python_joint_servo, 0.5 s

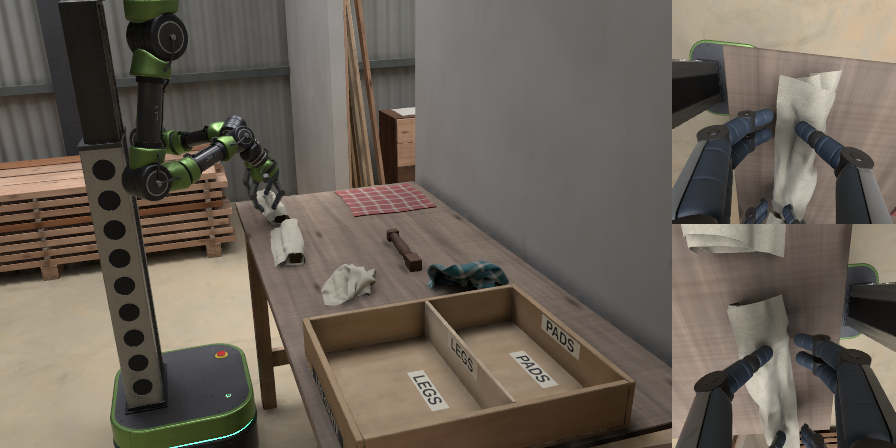R joints -36 -21 124 -24 -71 -143, 348 -77 51, -1 0 -100, -100 0 1, 24, tips 0 -21 145, 12 20 147, -12 20 147. L joints -35 -21 125 -23 -71 -144, 348 82 52, -1 0 -100, 100 0 -1, 24, tips 0 21 145, 12 -20 147, -12 -20 146. Torso joints 704. Base. Camera 104 -1969 685, 23 91 -35, 97 -26 -4
right.servo_j([-0.630, -0.359, 2.165, -0.412, -1.244, -2.493])
right.gripper.move(0.024)
right.move_thumb(0.000, -0.021, 0.145)
right.move_index(0.012, 0.020, 0.147)
right.move_middle(-0.012, 0.020, 0.147)
left.servo_j([-0.614, -0.369, 2.175, -0.403, -1.238, -2.506])
left.gripper.move(0.024)
left.move_thumb(0.000, 0.021, 0.145)
left.move_index(0.012, -0.020, 0.147)
left.move_middle(-0.012, -0.020, 0.146)
torso.move(0.704)
base.move(0.000, 0.000, 0.000)

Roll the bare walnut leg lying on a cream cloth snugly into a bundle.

right.servo_j([-0.554, -0.275, 2.101, -0.369, -1.232, -2.572])
left.servo_j([-0.536, -0.283, 2.114, -0.358, -1.232, -2.590])
left.move_middle(-0.012, -0.020, 0.147)
